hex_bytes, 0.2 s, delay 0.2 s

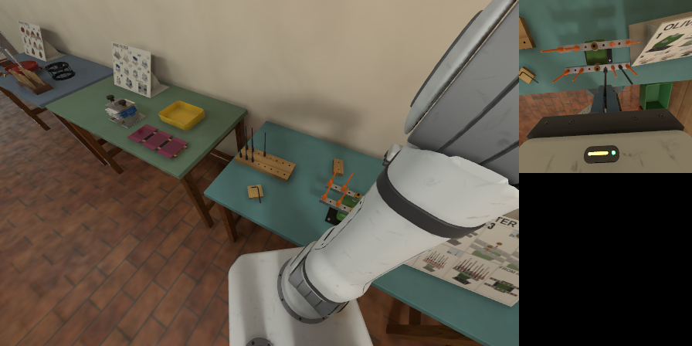R 389 459 322, 1 100 0, 87 -1 -50, 3. Base. Camera 808, 0 79 62, 100 0 0

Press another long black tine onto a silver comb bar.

7C07F58DB800800800FEE800800800
